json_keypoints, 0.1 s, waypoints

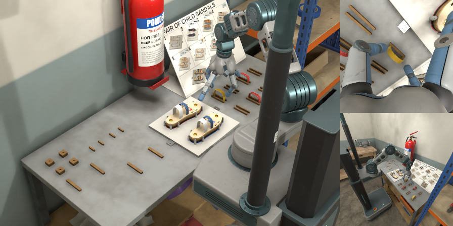R 435 -328 52, 0 5 -100, 100 0 0, 64, tips 0 -41 158, 124 0 139, 0 42 157, -124 0 138. Base. Camera -504 1022 1263, 52 -58 -63, -74 -67 0
{"arm": {"points": [435.5, -334.7, 172.0, 393.2, -328.3, 52.3, 477.2, -328.2, 52.1], "thumb": [0.0, -41.4, 157.7], "index": [123.6, 0.0, 138.5], "middle": [0.0, 41.6, 157.5], "ring": [-123.8, 0.0, 138.4]}, "base": [0.0, 0.0, 0.000]}

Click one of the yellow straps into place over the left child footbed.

{"arm": {"points": [433.2, -335.1, 152.4, 392.4, -327.9, 32.3, 475.7, -328.6, 32.9], "thumb": [0.0, -40.5, 156.7], "index": [123.5, 0.0, 138.4], "middle": [0.0, 41.9, 157.4], "ring": [-123.0, 0.0, 138.5]}, "base": [0.3, 0.0, 0.000]}
